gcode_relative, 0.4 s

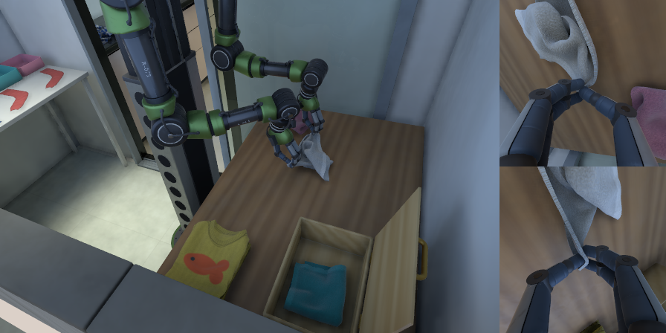R 360 19 67, 39 -3 -92, 91 -13 39, 0, tips 0 -6 141, 12 7 144, -12 7 144. L 370 221 69, 34 -16 -93, -82 43 -37, 0, tips 0 3 141, 12 -6 144, -12 -6 145. Base. Camera 659 -713 813, -39 61 -69, 87 48 -7

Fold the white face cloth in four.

T1 G91 G1 X9.7 Y-14.0 Z27.2 A0.0 B-5.1 C1.0 S0.0
T2 G91 G1 X7.5 Y-12.5 Z27.5 A-1.4 B-5.0 C4.0 S0.0
